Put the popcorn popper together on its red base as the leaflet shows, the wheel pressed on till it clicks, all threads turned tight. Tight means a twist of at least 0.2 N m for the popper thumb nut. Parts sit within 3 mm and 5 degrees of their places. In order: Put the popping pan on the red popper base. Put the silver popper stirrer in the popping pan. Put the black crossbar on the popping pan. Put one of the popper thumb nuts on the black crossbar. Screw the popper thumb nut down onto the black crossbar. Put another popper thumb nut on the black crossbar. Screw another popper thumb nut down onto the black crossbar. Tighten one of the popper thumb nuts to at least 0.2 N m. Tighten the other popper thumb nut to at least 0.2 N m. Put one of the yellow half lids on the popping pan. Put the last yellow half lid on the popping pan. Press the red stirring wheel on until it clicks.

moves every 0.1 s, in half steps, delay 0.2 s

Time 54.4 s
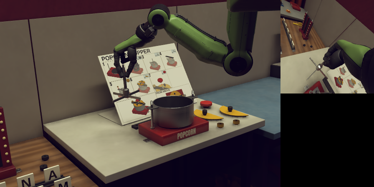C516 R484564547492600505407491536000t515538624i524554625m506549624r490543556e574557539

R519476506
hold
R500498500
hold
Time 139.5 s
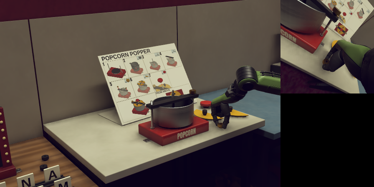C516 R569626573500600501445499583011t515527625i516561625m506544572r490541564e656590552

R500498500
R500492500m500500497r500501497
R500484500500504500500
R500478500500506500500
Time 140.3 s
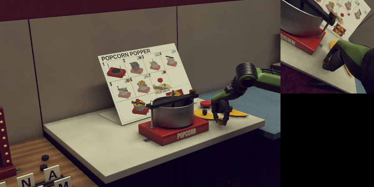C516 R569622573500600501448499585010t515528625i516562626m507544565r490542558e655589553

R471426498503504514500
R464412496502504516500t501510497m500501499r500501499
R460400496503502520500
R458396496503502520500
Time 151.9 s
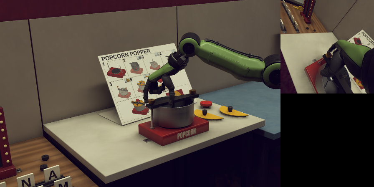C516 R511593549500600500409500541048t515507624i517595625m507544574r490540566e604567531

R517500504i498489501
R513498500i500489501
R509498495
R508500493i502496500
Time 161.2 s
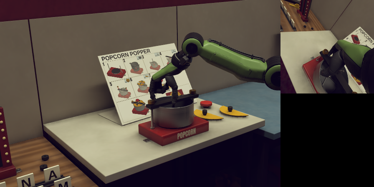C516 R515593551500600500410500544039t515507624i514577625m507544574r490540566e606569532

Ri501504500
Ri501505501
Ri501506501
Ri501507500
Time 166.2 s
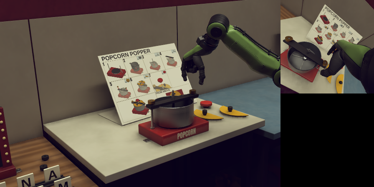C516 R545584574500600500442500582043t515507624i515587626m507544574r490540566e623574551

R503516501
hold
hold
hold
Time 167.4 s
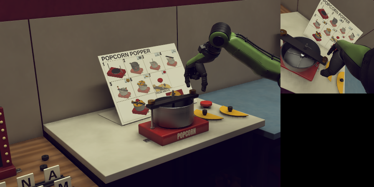C516 R546588575500600500444500583043t515507624i515587626m507544574r490540566e625576551

R500512500
R500512500
R500512500500498500500
R502512499
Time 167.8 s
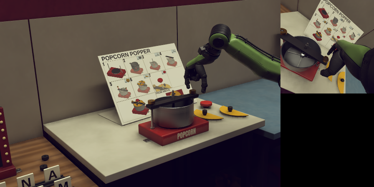C516 R546590575500600500444500583043t515507624i515587626m507544574r490540566e625577551

R502512499
R502510499
R503506497
R508502493
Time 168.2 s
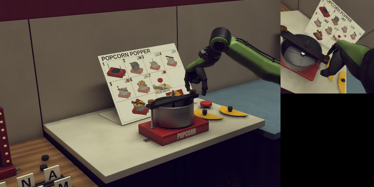C516 R546592575500600500443500582043t515507624i515587626m507544574r490540566e626578551

R510500492
R511500494500502500500
R511500494
R512500491
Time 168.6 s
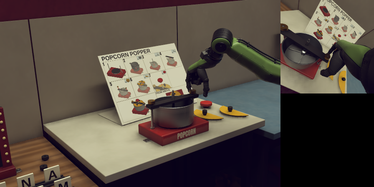C516 R548593574500600500443500582044t515507624i515589625m507544574r490540566e628579551

R512500491i499496500
R513500495500502500500i499493500
R516500496500504500500i499490500
R518498496i499488500
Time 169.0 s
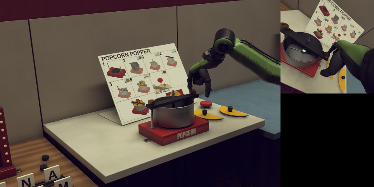C516 R549593573500600500444500583047t515507624i516594625m507544574r490540566e630580551

R514498491500502500500i500489501
R507498489i501490501
R503498486500498500500i502492501
R500500487500496500500
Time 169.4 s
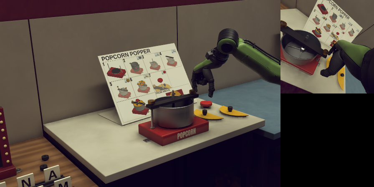C516 R552593572500600500445500584042t515507624i513585625m507544574r490540566e631580551

R495500487500494500500i502497500
R493500486500492500500i502498500
R487500483500492500500i503498500
R485500482500492500500i504498501
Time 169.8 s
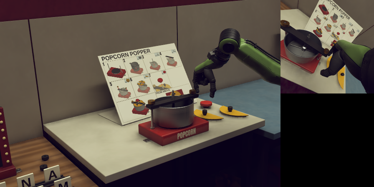C516 R553593571500600500443500582042t515507624i513585625m507544574r490540566e632581551

R497500497500500500500i505498501 B500500500
hold
Ri504501500
Ri503502500
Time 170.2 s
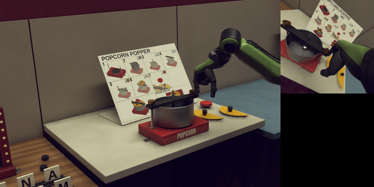C516 R554593571500600500444500583041t515507624i515582626m507544574r490540566e632581550

Ri503503500
Ri502504500
Rt501502500i502500500
R494502502500502500500t500510500i500495500
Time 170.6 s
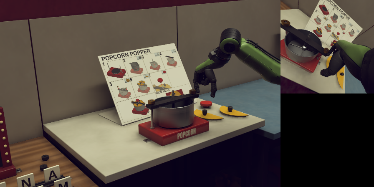C516 R554593571500600501444500583041t515507624i516582625m507544574r490540566e632581551

R496500512500506500500t500512500
R494500524500508500500t500505500i499495500
R489498532500510500500t500503500i499496500
R478498532500504500500t500498500i499500500
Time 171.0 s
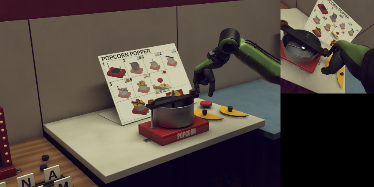C516 R553593572500600500446500584029t515517624i516577625m507544574r490540566e632581551

R467498525500498500500t500503500i500495499m500500499
R462500512502488499500i500499500m499500500
R464500501504482500500i500496500
R475500496508476499500t501507499i501493499m500500498r500500498
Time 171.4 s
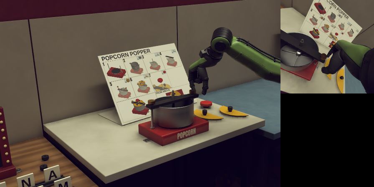C516 R548593578500600500447500585026t515518624i515573625m507544573r490540566e628578552

R489500498513472495500t500500501i500501500m500500501r500500501
R495502498514470493500t500499500r500500501
R497502497515470490500
R497500497515470488500t500499500
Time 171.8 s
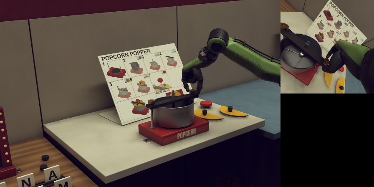C516 R543593578503600509431496572023t515520624i515573625m506543574r490540566e626577551

R499500496515470488500
R499500496517470487500
R500502496517470487500
R500500494517470489500
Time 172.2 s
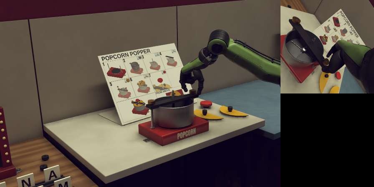C516 R543593578508598519418495557024t515519624i515574625m506544574r490540566e626578550

R500500494516472492500
R500500496515476494500
R499502498513480495500
R499500498509486496500
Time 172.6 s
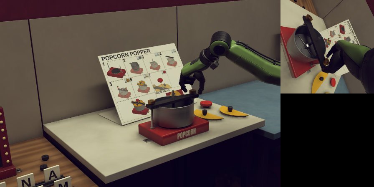C516 R543593578509594534407496536024t515519624i515574625m506544574r490540566e628579550

R499500498
hold
hold
Rt500501500
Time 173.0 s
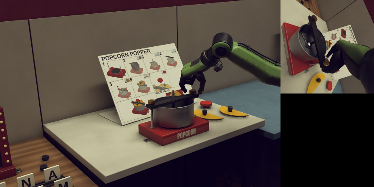C516 R543593578508592539405496530024t515519624i515574625m506544574r490540566e629580550

Rt500505500i500495500
Rt500505500
Rt500505500i500495500
Rt500504500i500495500
Rt500504500i500495500
Rt500504500i500495500
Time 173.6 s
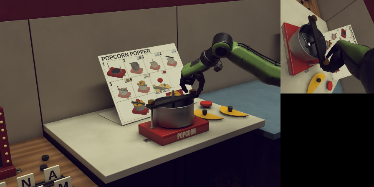C516 R543593578508592539405496530016t515525624i515569625m506544574r490540566e629580550

Rt500504500i500495500
Rt500499500i500495500
Rt500509498i501491498m500500499
Rt502526491i504475490m500500497r500500497
Rt505541480i508463479
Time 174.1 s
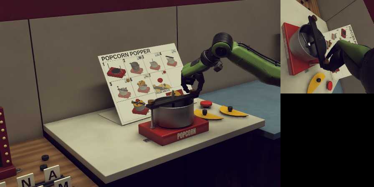C516 R543593578508592539405496530011t515528625i515563626m506544574r490540566e629580550

Rt506543477i509461476m500500497r500500497
Rt506544477i509460476m500500497r500500497
Rm500500497
Rm500500497r500500497
Ri509459476m500500497r500500497
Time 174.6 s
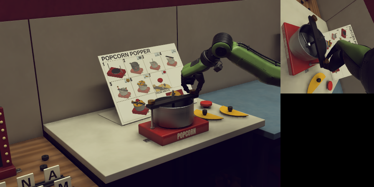C516 R543593578508592539405496530008t515530624i515562625m506544570r490540562e629580549

hold
R501498502496504501500m500500497r500501498
R501498502493512503500
R501496504487520505500m500500497r500501498
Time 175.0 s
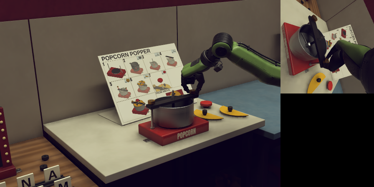C516 R543593578508592538405496530008t515530624i515562625m506544567r490540558e629580549

R500496504484526508500
R500496504482528509500
R502496506482530509500t509543477m500501499r500502499
R502496506483532511500
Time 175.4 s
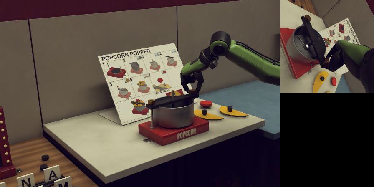C516 R543593578509596526412495547008t512530624i516562625m506544563r490542556e627579550

R502496506483532513500
R504496505485532512500
R504496505485530512500t513543477i508460476
R504498505486530514500
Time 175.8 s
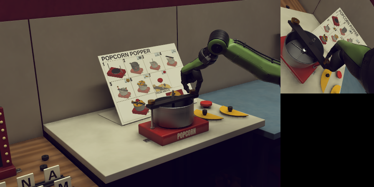C516 R543593578505599513425495566008t509531624i516562625m506545563r490543555e626578550

R506498504487532516500t515543477
R508498504487532518500
R508498504487532518500
R508498504487530518500t517543476
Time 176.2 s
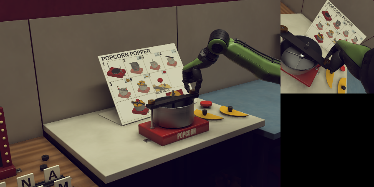C516 R543593578497600504439495579008t508531623i517562625m506545563r490543555e627577551

R508498504490528519500
R510498503492524518500t519543476
R508498504493520515500
R507498502495514510500
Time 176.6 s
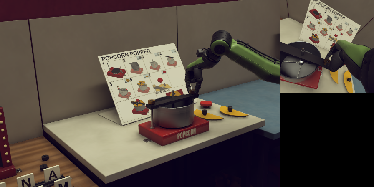C516 R543593578482598497459495591007t508532623i517562625m506545563r490543555e630579552

Rt520543476
hold
hold
R505498502498506505500t521543476i508460477
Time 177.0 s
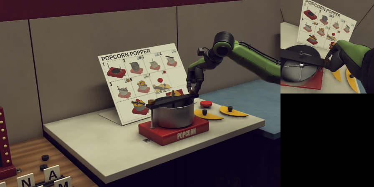C516 R543593578478597496464496593007t508532623i517563625m506545563r490543555e631579553

R506500504496514512500
R508500504494518519500
R508500504494518524500
R507500502495516521500
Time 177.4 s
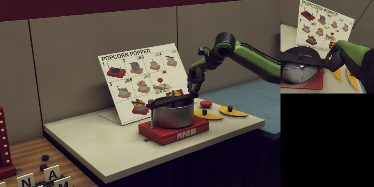C516 R544593578470595495471496596008t511531624i516563625m506545563r490543555e633580553

R507500502496512517500
R505500502497508510500
hold
hold
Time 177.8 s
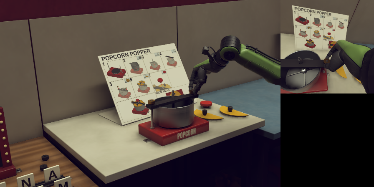C516 R544593578459591495478496598008t511531624i516563625m506545563r490543555e637582554

hold
hold
hold
R506500504
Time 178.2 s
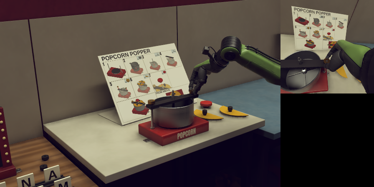C516 R544593578458591495479496598008t511531624i516564625m506545563r490543555e638582554

hold
hold
R504498505t515538481i507463481
Rt508517495i502484495
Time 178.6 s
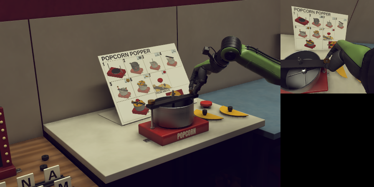C516 R544593578458591495479496598008t512531624i516564625m506545563r490543555e638582555

Rt500499500i500501500
Rt500498500i500502500
Rt500498500i499503500
Rt501497500i500503500
Rt502491500i500508500m500499504r500498504
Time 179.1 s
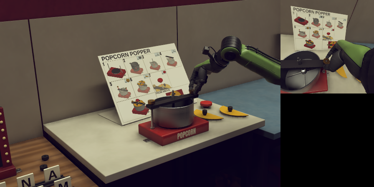C516 R544593579458591495480496598013t512528624i516566626m506545563r490543555e638582555

Rt503491500i500505500m500499506r500497506
R500500500t502496500i499503500m500500506r500497507
Rm500500506r500499506
Rt501502500m500500505r500500504
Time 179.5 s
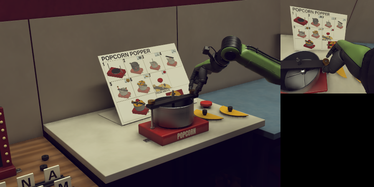C516 R544593579458591495480496598024t514519624i516572626m506544568r490540561e638582555

Rm500500502
Rm500500502r500500501
Rr500500501
hold
Rm500500501
hold
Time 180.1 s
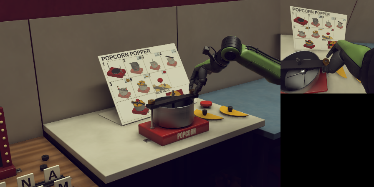C516 R544593579458591495480496598022t515521624i515573626m506544574r490540566e638582555

hold
R499500498
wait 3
R499498498502496493500
R497498497503490486500
R495498498505486479500
R496498500508482476500
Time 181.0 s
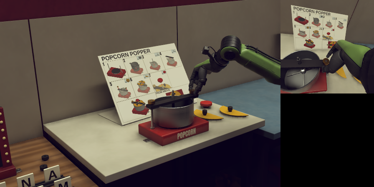C516 R544593578463593495476496597022t515521624i515573626m506544574r490540566e636581554

R496498500510478475500
R496498500510474475500
R496500500510474475500
R496498500511474479500
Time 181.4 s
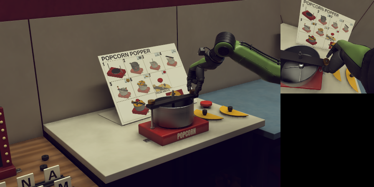C516 R544593578478597496463495593022t515521624i515573626m506544574r490540566e632580553

R497500497512472481500
R497498497512472481500
R497500497513472482500
R497500497513470484500
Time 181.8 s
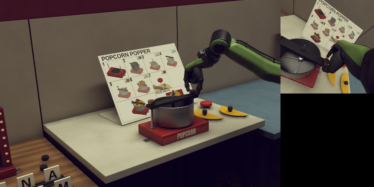C516 R544593578494600501445495583022t515521624i515573626m506544574r490540566e628578552

R497500497513470484500
R499498496514470486500
R499500496515470488500
R499502496515470488500
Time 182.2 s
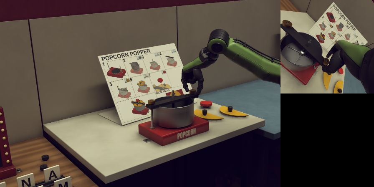C516 R544593578505599512426496567022t515521624i515573626m506544574r490540566e626577551

R499500496517470487500
R499500496517470489500
R500500494518470491500
R500502494516472492500
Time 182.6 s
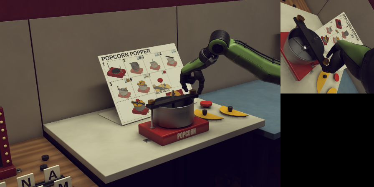C516 R544593578509596526413496548022t515521624i515573626m506544574r490540566e627578550

R500502496514478493500
R499500498511482496500
hold
R500500500502496499500
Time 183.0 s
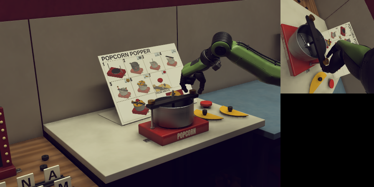C516 R544593578508592537405496532022t515521624i515573626m506544574r490540566e629580550

hold
R500500500500500500500
Rt500503500i500495499
Rt500504500i500494499
Rt500504500i500495500
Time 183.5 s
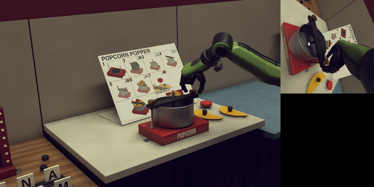C516 R543593578508592539405496531022t515521624i515573626m506544574r490540566e629580550

Rt500503500i500496500
Rt500503500i500496500
Rt500503500i500495500
Rt500504500
Rt500504500i500501500
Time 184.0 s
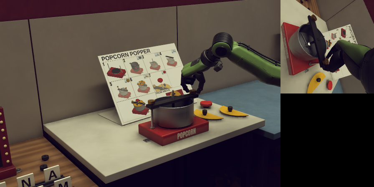C516 R543593578508592538405496531011t515528624i515565626m506544574r490540566e629580550

Rt500507499i501491498
Rt502523492i504474490m500500497r500500498
Rt505537482i508461479r500500497
Rt505541478i509459475m500500497r500500497
Rt506542478i509458475m500500497r500500497
Ri509459476m500500497r500500497
Rm500500497r500500497
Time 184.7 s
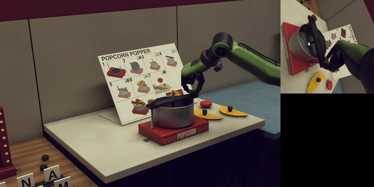C516 R543593578508592538405496531008t515530624i515562625m507544571r490540563e629580550

Rm500500497r500500497
hold
Rm500500497r500501497
R500500500494508502500
R501498502491516504500m500500497
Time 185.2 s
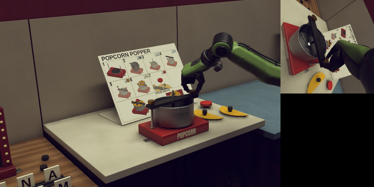C516 R544593578508592538405496531008t515531624i515563625m507544566r490540558e629580550

R501498502485522506500m500501498r500501499
R501498504484526508500
R501498504482530509500
R502498506482532509500
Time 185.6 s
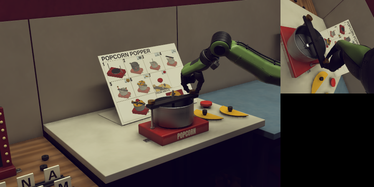C516 R543593578509595528410495544008t512531624i516563625m507545563r490542556e627579550

R502498506483532511500t512541478r500501500
R504498505485532512500
R504498505485532512500
R504498505485532512500t516541478
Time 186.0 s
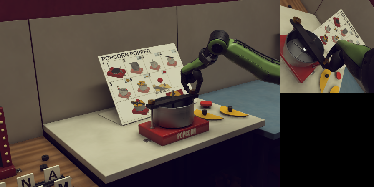C516 R543593578507598516421495561008t508531623i516562625m507545563r490543556e626578550

R507498506486532514500
R508498505487532516500t520542478
R508498505487532518500
R508498505487530518500t523541478i507460477
